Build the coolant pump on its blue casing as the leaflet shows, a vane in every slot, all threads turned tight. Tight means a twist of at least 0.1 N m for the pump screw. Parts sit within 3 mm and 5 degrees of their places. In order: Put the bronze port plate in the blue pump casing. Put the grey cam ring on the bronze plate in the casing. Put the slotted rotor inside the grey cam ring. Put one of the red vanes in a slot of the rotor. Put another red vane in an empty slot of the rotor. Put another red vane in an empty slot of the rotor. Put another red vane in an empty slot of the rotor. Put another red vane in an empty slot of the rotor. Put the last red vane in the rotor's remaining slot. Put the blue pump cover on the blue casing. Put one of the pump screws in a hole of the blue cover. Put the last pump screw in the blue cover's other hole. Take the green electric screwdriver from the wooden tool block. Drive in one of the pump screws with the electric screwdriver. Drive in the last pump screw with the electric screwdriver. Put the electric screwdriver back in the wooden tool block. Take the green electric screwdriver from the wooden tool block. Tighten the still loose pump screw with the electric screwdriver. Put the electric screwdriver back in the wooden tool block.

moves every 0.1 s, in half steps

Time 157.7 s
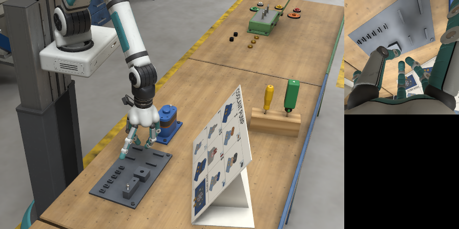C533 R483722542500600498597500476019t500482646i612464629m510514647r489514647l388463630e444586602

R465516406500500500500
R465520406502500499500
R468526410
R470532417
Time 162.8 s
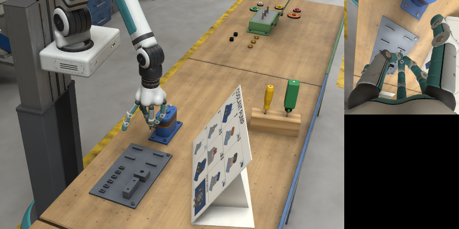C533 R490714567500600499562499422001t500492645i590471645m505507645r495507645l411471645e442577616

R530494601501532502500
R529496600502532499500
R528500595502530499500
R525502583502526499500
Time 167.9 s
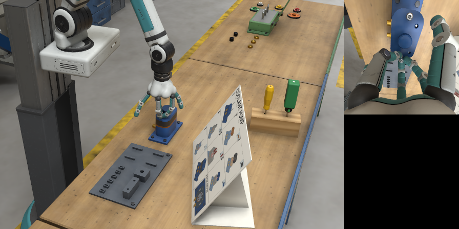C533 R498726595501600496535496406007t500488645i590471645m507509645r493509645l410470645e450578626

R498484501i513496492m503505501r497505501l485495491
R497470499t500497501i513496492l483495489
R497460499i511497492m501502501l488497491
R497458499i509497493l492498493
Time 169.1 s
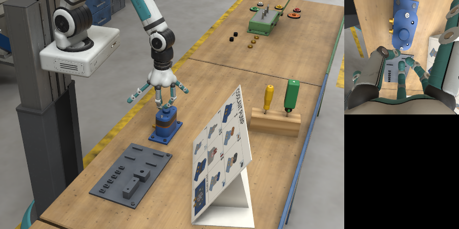C533 R498714595501600496535496406019t500482647i613463629m510515646r490514646l387463629e442573630

Rt500466507i488504509m520527507r480528507l512504509
Rt500450505i479507515m533546504r467546504l521507515
Rt500445497i477508513m535548496r465548496l523507513
Rt500461494i484505509m525534493r475534493l516505509
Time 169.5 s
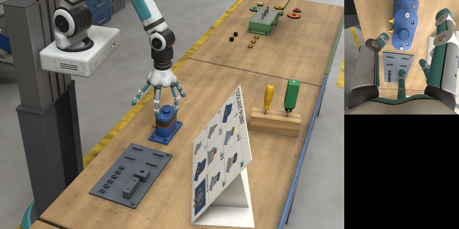C533 R498715595501600496535496406120t500432653i594469643m540555653r460555653l406469643e442573630

Rt500477494
hold
hold
Rt500499499
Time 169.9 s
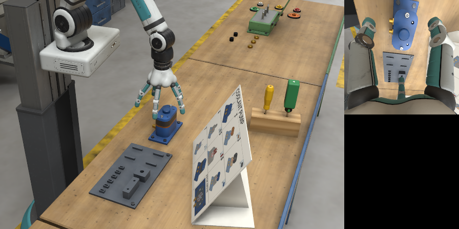C533 R498715595501600496535496406158t500409647i586472647m553572647r447572647l414472647e442573630

Rt500501500 B503505500
Rt500501500 B509515500
B516526499
B523535499
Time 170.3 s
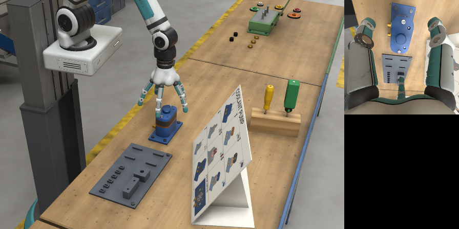C533 R503714599501600497535497406158t500410647i586472647m553572647r447573647l414472647e447573635

B528542499
B531547499
R500500500 B533551499
B534554499
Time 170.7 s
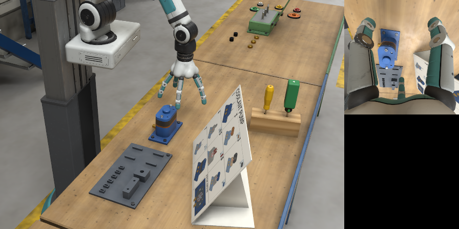C533 R522715615501600497535496406158t500410647i586472647m553572647r447573647l414472647e466573650

B534554499
B532551499
B529546499
B526540500
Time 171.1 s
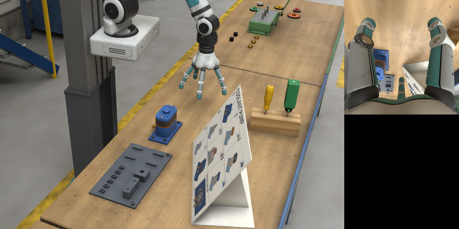C533 R542715633501600496534496406158t500410647i586472647m553572647r447573647l414472647e486573668

B521532500
B515523500
B508513499
hold
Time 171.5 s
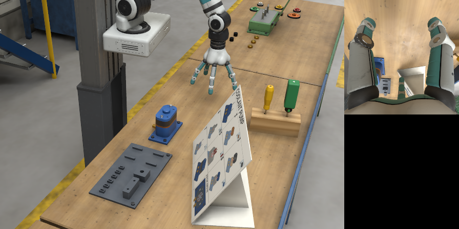C533 R552715641501600496534496406158t500410647i586472647m553572647r447573647l414472647e496573676

hold
hold
hold
hold
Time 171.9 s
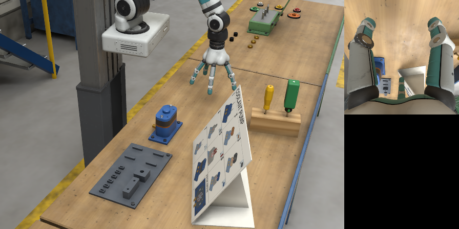C533 R551715640501600496534496406158t500410647i586472647m553572647r447573647l414472647e496573676

hold
hold
hold
R499484498500512500500t500503500i497501500m499498500r502498500l503501500
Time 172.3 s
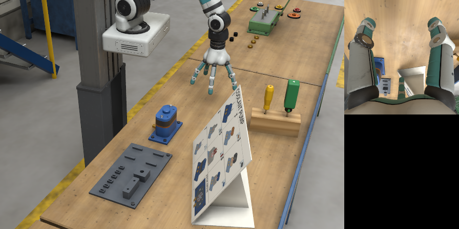C533 R552715640501600496534496406158t500410647i586472647m553572647r447573647l414472647e496573676

R503468498502522499500t500506500i494502500m497495500r504495500l506502500
R510458494501530497500t500509500i491503500m495493500r505493500l509503500
R517458489499536498500t500510499i491503499m494492499r506492499l509503499
R525460487500536500500t500509499i490503499m494492499r506492499l510503499
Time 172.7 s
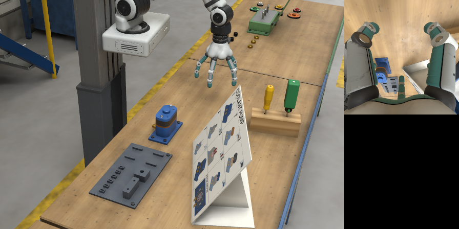C533 R554707639501600496513496401144t500420647i576475647m547564647r453565647l424475647e493571678

R531464486502536499500t500507499i490503499m494492499r506492499l510503499
R534470483502536499500t500505500i490503500m494492500r506492500l510503500
R538472481502536499500t500506500i490504500m493492500r506491500l510504500
R538476481502538499500t500507500i490504500m493491500r507491500l511504500
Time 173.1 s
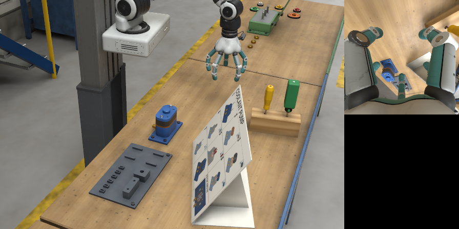C533 R562700636500600497485497401121t500429646i564479647m540554646r461554646l436479646e494572677

R538480481502538499500t500508500i489504500m493491500r507491500l511504500
R540480480499536498500t500508500i489503500m493490500r507491500l511503500
R541482479499536498500t500508500i489503500m493490500r507490500l511503500
R541484479501536497500t500508500i489504500m493490500r507490500l511504500
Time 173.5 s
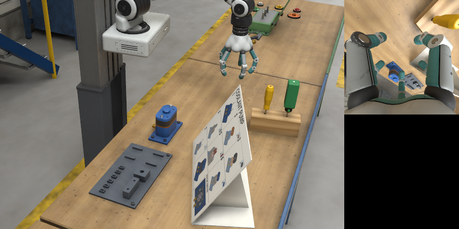C533 R571696631500600497457498410096t500439646i551483646m531543646r469543646l449483646e499575675

R540486480502536499500t500508500i489504500m493491500r507490500l511504500
R541486479502536499500t500509500i490503500m497495500r503495500l510503500
R543488478500536500500t500510500i495501500m497496500r503496500l505501500
R541488479500536500500t500511500i497501500m498497500r502497500l503501500
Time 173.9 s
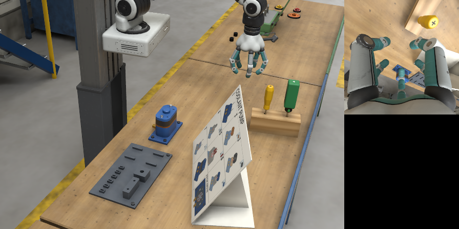C533 R581693627500600498434499425075t500450646i540487647m526535646r474535647l461487646e505578671

R541490479501536497500t500504500m499499500r501499500
R541490479501536497500t500502500i493503499m496494499r504494499l507503499
R541490479500536500500t500501500i499500500m499499500r501499500l501500500
R544492480500536500500t500505500
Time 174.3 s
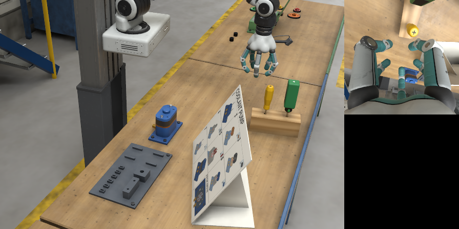C533 R591691622500600499416499446065t500455646i536488646m523531646r477531646l464489646e512583668

R544494480499536498500
R541494479499538498500t500502499i498501499m498497499r502498499l502501499
R541492479501538497500t500504499i492503498m495493498r505493498l508503498
R543492478502536499500t500501500i501500500m501501500r499501500l499500500
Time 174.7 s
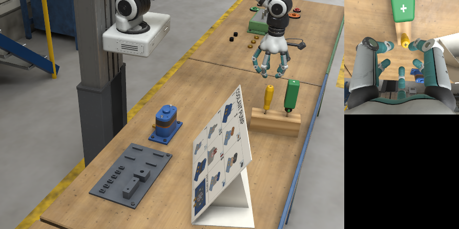C533 R601690618500600499404500472059t500460646i535489646m521529646r479530646l465489645e518589665

R543494478500536500500t500500501m502503501
R543496478500536500500
R543496478499536498500
R541496479501536497500
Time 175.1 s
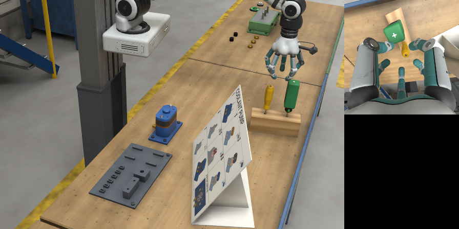C533 R611689613500600499400500500063t500460647i537488646m523532646r477532646l463488646e525598661

R539496483502534499500
R531498486500526500500
R521498489500518500500
R510498494499510498500
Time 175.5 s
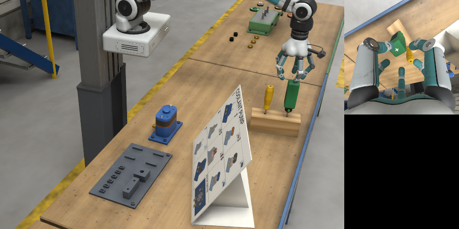C533 R619689609499600500402499520064t500460647i538488646m523532646r477532646l463488646e531606658

hold
hold
R496498500500500500500
R497498499
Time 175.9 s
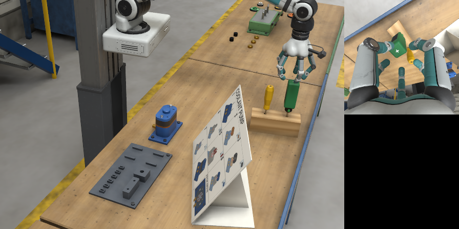C533 R619689609500600500402500522064t500460647i538488646m523532646r477532646l463488646e531607658

hold
hold
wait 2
R503510505
R508526509501498502500
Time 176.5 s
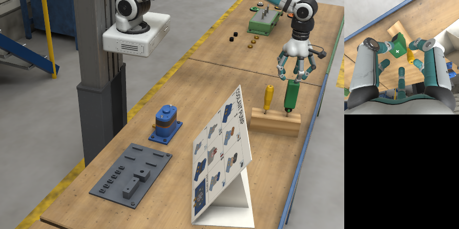C533 R619690609500600500402500522064t500460647i538488646m523532646r477532646l463488646e532607658

R505544509
R500554504500500500500
R497560502
R497558499
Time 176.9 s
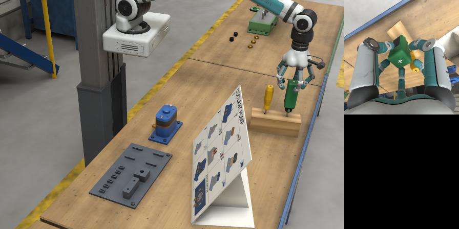C533 R620702610499600500402499522064t500460647i538488646m523532646r477532646l462488646e534612657

R497560499
R497558499
R496546500
R496532500
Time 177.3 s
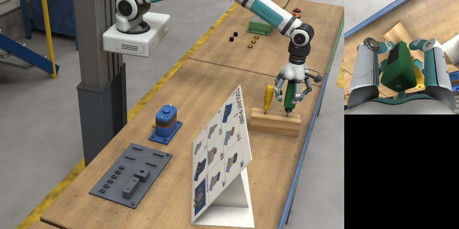C533 R620714610499600500402499522064t500460647i538488646m523532646r476532646l462488646e536616656

R497520499
R498512501
R498504501
hold
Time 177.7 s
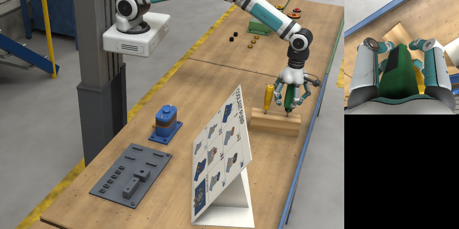C533 R620718610499600500402499522064t500460647i538488646m523532646r476532646l462488646e537618656

R497498499
hold
Rt500502500i499500500m499499500r500499500l500500501
Rt500505500i496501500m497496500r502497500l504501500
Rt500505500l504501500
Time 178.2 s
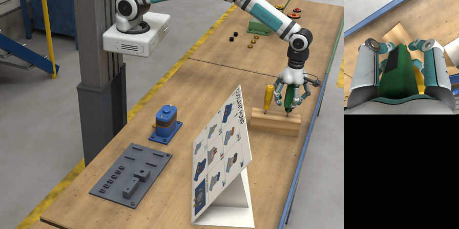C533 R620718610499600500402499522059t500463647i536488646m522530646r477531646l464488646e537618656

Rt500505500i496501500m497496500r502497500l505502500
Rt500505500i496501500m497496500r502497500l504502500
Rt500505500i496501500m497496500r502497500l504502500
Rt500500499i496502500m497496500r502497500l505501500
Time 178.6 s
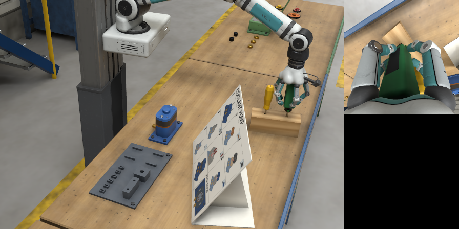C533 R620718610499600500402499522049t500468647i531489646m518525646r480528646l469490646e537618656

Rt500499499i496502500m497496500r502497500l504501500
Rt500499500i496502500m497496500r502497500l505501500
Rt500499500i496501500m497496500r502497500l505501500
Ri499500500m500500499r502497500l505502500
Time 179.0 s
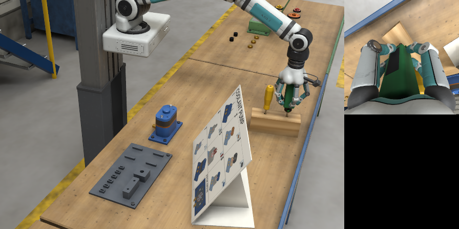C533 R620718610499600500402499522045t500466646i528491647m516523647r482524646l473491647e537618656

Ri501500500m501500500r502497501l500500499
Rr502497500
Ri499500500m500499500r501500500l502501499
Rt500510496i485505493m491487493r508489493l516505493
Rt500520491i472509484m483476483r516478484l529510484
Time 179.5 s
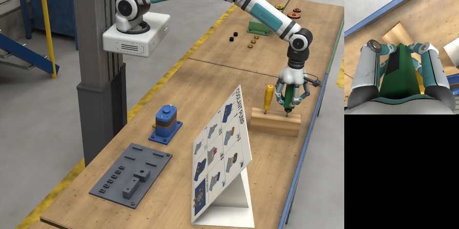C533 R620718610499600500402499522040t500468645i528491646m515521646r485521645l475492646e537618656

R498494501t500526487i464512476m478470476r521471477l536512475
R497476499m480472478r519473479
R497456499i465511477r517474480l535510476
R496442500t500525487m482473479
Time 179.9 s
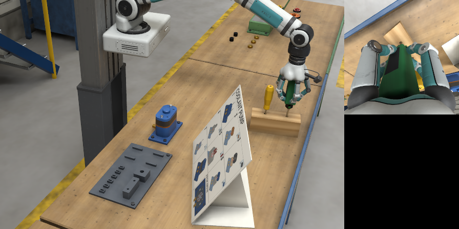C533 R620712610499600500402499522037t500469645i527492645m514520645r487520644l476493646e536616656

R496432500r516474480
R496426500
R487428498
R457434496
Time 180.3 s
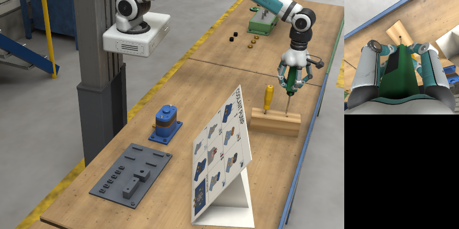C533 R618698610499600500402499521037t500469645i527492645m514520645r487520644l476492646e533609657

R426442491
R407454490
R401466488i465510477m483472479r515473480
R398476488
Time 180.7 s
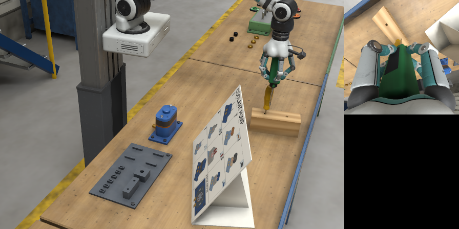C533 R598689608500600500402500522037t500468645i527492645m514520645r487520644l476492646e520593660

R398480488
R398482488
R397484489m484472479r515473481l536509475
R396486487
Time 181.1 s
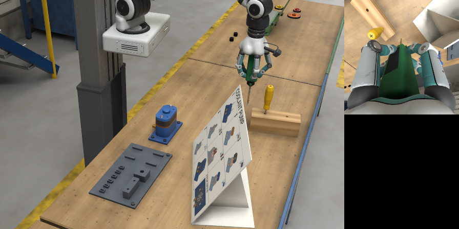C533 R576686605500600500402500522037t500468645i527492645m514520645r487520644l476492646e506582663

R396488487
R397490489
R397492489
R397492489500500500500
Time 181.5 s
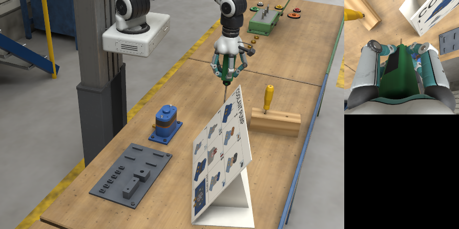C533 R553685602500600500402500522037t500468645i527492645m514520645r487520644l476492646e493575667

R397494489t500526486i465509477m485472480r514473482
R397496489
R397496489
R398498488
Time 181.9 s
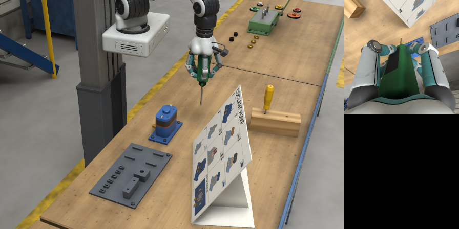C533 R531685599500600500402500522037t500468645i527491645m514520645r487520645l476492646e482570671

R397500489
R397502489
R398504488
R404506489
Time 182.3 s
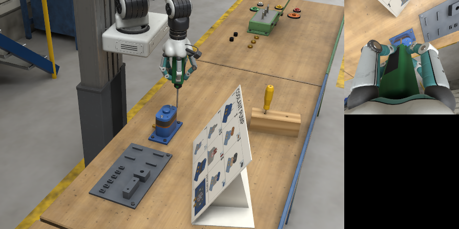C533 R508686597500600500402500522037t500468645i527491645m514520645r487520645l476492646e475568675

R414510490m485473481r513473482l537510474
R436516492
R460520496
R483518499
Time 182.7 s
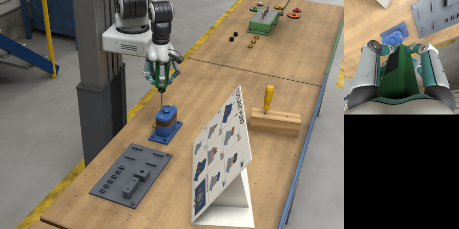C533 R496690595500600500402500522037t500468645i527491645m514520645r487520645l476492646e472568675

R496514500
hold
R501500502i464510477m486473482r512473483
hold
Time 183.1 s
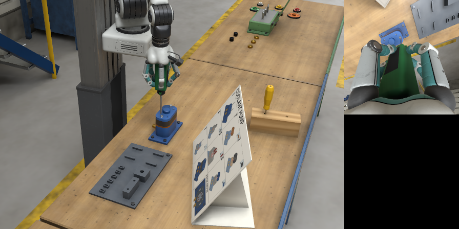C533 R496692595500600500402500522037t500468645i527491646m514520645r486520645l476492646e472568673

hold
hold
Rt500527485i464509476l537509473
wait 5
Rt500526486m487473482r511473483
hold
hold
R502500503
R506502506502500499500
R505502504
